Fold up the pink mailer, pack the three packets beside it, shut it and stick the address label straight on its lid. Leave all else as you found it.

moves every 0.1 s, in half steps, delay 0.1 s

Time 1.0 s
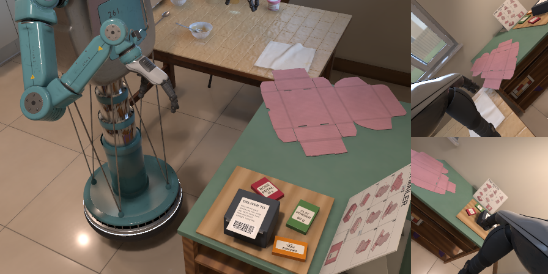C542 R459682494500600500585500448096t515488623i521606624m504606625e383676484 L530686652500600500415500552096t515512623i521394624m504394625e453672692

hold
R500506500e501508502 L500506500
R500522500e503526505 L500520500e499514504
R500538500e504546507 L500538500e499526506
R502548500e504554507 L502548500e497536505
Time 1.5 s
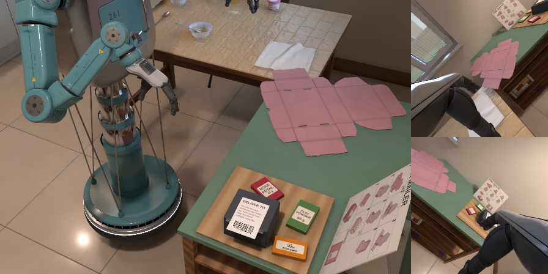C542 R459686494500600500585500448096t515488623i521606624m504606625e383678485 L530689652500600500415500552096t515512623i521394624m504394625e453673693

R502550500e504554507 L500550500e496538501
R500544500e505552505 L500544500e498538501
R498532500e514548503 L500532500e503534503
Re513530505 L500514500e503518505
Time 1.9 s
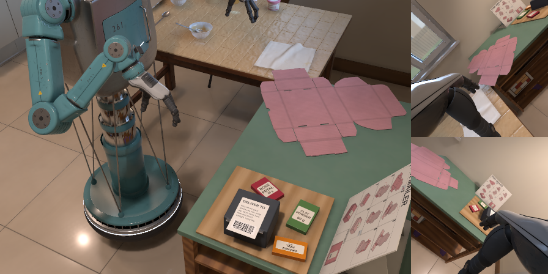C542 R460696494500600500585500448096t515488623i521606624m504606625e384690486 L530699652500600500415500552096t515512623i521394624m504394625e452681693

hold
hold
hold
hold
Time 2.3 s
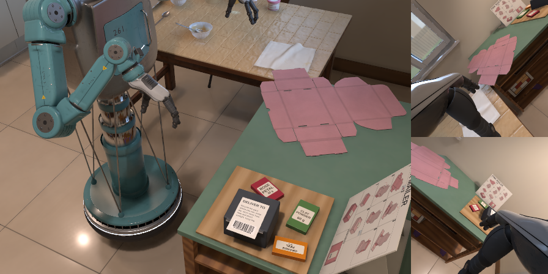C542 R459696494500600500585500448096t515488623i521606624m504606625e385694487 L530700652500600500415500552096t515512623i521394624m504394625e452683694

hold
B506504502
B517512504
B529521507
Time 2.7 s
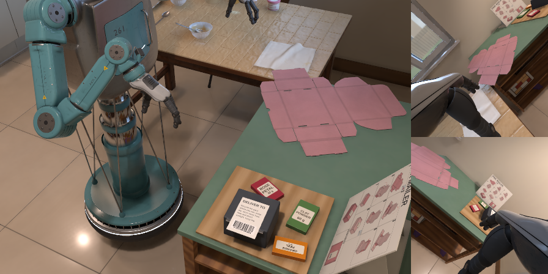C542 R461696494500600500586500448096t515488623i521606624m504606625e387694487 L531699653501600500414500552096t515512623i521394624m504394625e453683694

B538528510
B544532511
B545533511
B542531511
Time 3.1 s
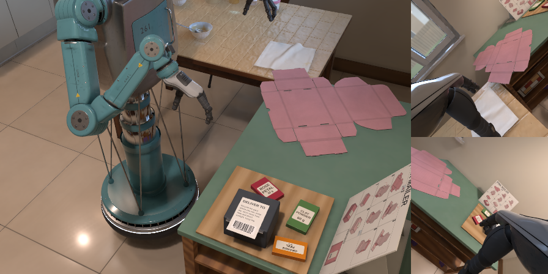C542 R486697498500600500587500451096t515488623i521606624m504606625e409694488 L551700659500600500413500549096t515512623i521394624m504394625e470683697

B536526510
B527519507
B515510504
hold
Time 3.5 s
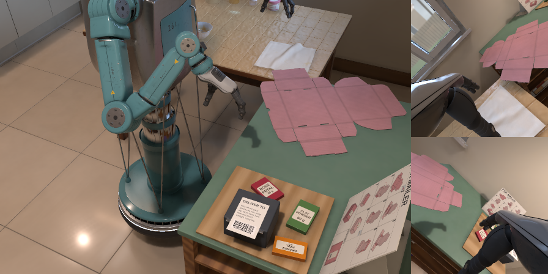C542 R508697502500600500588500453096t515488623i521606624m504606625e432694490 L568700664500600500412500547096t515512623i521394624m504394625e487683701

hold
hold
hold
hold
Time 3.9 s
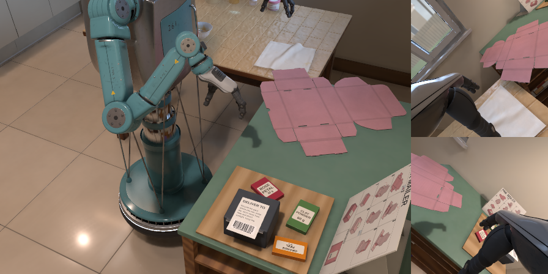C542 R507697502500600500588500453096t515488623i521606624m504606625e434694490 L567700664500600500412500547096t515512623i521394624m504394625e488683701

hold
hold
Rt515506501i501508497m500514497
Rt516512502i502506497m500516495
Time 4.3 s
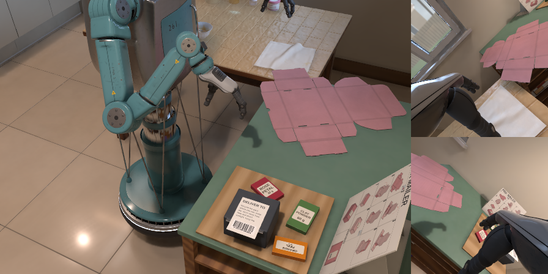C542 R507697502500600500588500453096t515488623i521606624m504607625e434694490 L567700664500600500412500547096t515512623i521394624m504394625e488683701

Rt515528503i502506497m500516495
Rt508529502i502506497m500515493
Rt506532498m500515492
Rt505531495m500514492
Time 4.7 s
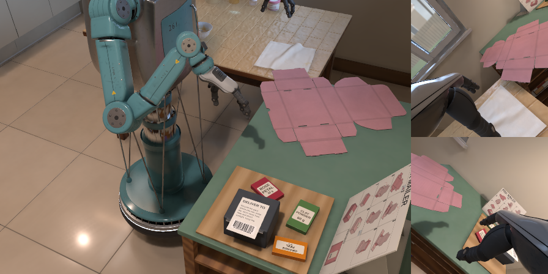C542 R507697502500600500588500453086t534520626i523611622m504630617e434694490 L568700664500600500412500547096t515512623i521394624m504394625e488683701

Rt505530491i501506497m501511493
Rt503529488i501506497m501508496
Rt502527485i501506497m500506497
Rt500525483i500506497m500505498
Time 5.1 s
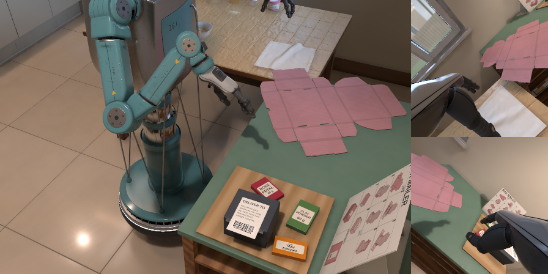C542 R507697502500600500588500453062t538551616i524615621m505642610e434694490 L568700664500600500412500547096t515512623i521394624m504394625e488683701

Rt499522482i500506497m500505497
Rt499519481i500506496m500505496
Rt504512483i501506496m500506495 Lt512495501i501491496m500490498
Rt506507489i501506496m500505495 Lt515491501i502494497m500484495
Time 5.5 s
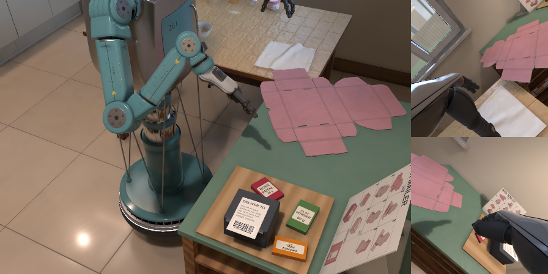C542 R507697502500600500588500453041t539578595i524620618m504648607e434694490 L568700664500600500412500547096t515512623i521394624m504394625e488683701

Rt507504491m500504496 Lt515478503i503494497m500484495
Rt506503492i500506496 Lt509473503i502494497m500485494
Rt506503492i500506496 Lt506469500m500485493
Rt505503492i500506496 Lt506469496m500485492
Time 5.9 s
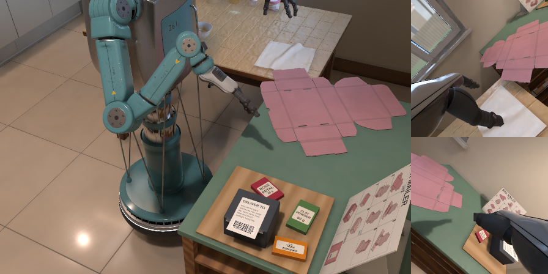C542 R507697502500600500588500453039t548584583i525624615m504653602e434694490 L568700664500600500412500547092t532489627i524390623m504374619e488683701

Rt504503492i501506496 Lt506469493i501494497m500488493
Ri501505496 Lt504471489i501494497m500491494
Rt501502496i501505496 Lt502472487i501494497m501493496
Rt500501497i501505495 Lt500474484i500494497m501495497
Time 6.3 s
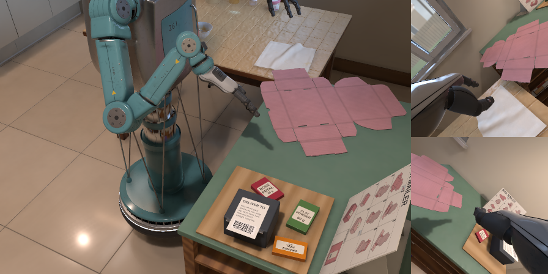C542 R507697502500600500588500453039t553588574i525630611m504653602e434694490 L568700664500600500412500547064t538452619i524387621m504359611e488683701

Ri500505495 Lt499476481i500494496m500496497
Ri500505495 Lt499478479i500494497m500496497
Rt500501498 Lt505486482i500494496m500496497
R505504503500498500500t500501497 L501504496t506492488m500497498
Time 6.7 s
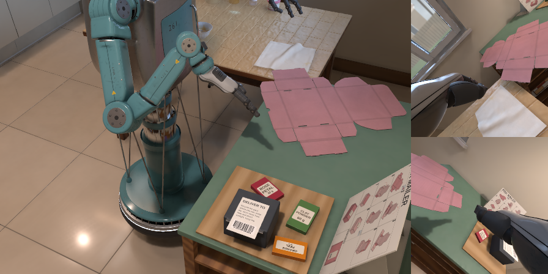C542 R507697502500600500588500453040t553588571i525633608m504653602e434694490 L568700664500600500412500547040t540423596i524382619m504353607e488683701

R529522517500490498500t500502496i501505495 L503520470499504498500t507496491i501494496m500497498
R554540533499480496500t500501497i501505495 L503538443497508495500t507497491i501494496m500497498
R566550540499474494500t499500498i501505495 L504546429497508495500t506497491m500497497
R570550541500472492500i501505495 L505546427497508495500t505496491i501494496m500497497
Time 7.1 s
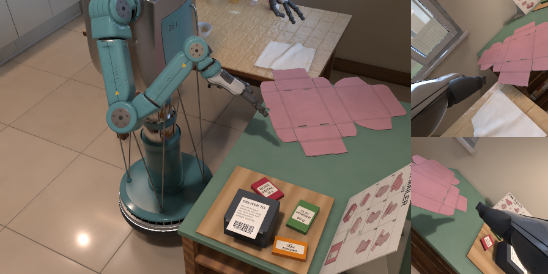C542 R515702507502600500593499462039t553590567i526635606m504653602e435695492 L568705656502600499413502550038t549416583i525379617m504349604e488685699

R571552539500474492500i500505495 L504546429495508495500t503496491i500494496m500498498
R573552540500474492500t499500499i500505495 L506546430495510495500t501497494
R575552540500474492500i500505495 L506548430495510495500t500498496i500494496
R575550540500474492500i501504495 L504548429495508495500t499499498i501495496
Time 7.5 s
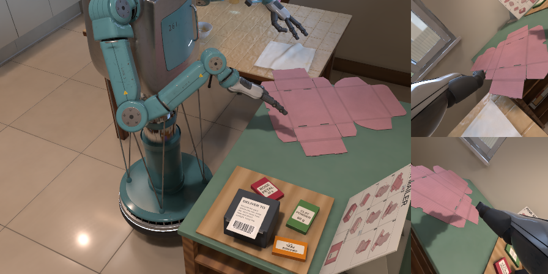C542 R531713515506600500598494481042t551589566i526641601m504653602e441697497 L570715641505600496417506555037t553412574i525373613m504346601e490690694

R575552538500472492500t499499500i501504495 L505548427495508495500t500500498i501495495
R577552539500472492500i501504495 L507546428497508495500t500500498i501495495
R579552539500474492500t500499500i500504494 L507546428497508495500t500500498i501493494
R580550537500474492500t504501501i500503496 L506546430495510495500t500499497i501491491
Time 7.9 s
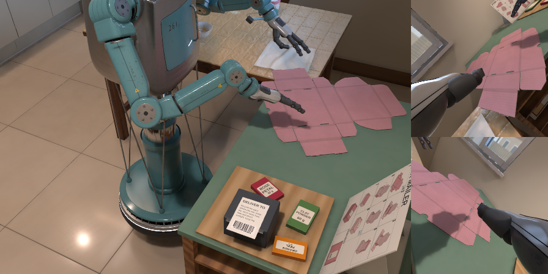C542 R547724524510599502599490501044t550589566i527644597m504653602e449698501 L571726625508599494421510560040t552412571i526367608m504346602e492696686

R581550538500474492500 L504548429495510495500t500499496i501492491
R583552538500474492500 L507548428496508493500
R583552538500474492500 L507546428496508493500t499499498i500495495
R578548535499474494500t502501501 L505542433497508495500t499500499i500495495e504522450
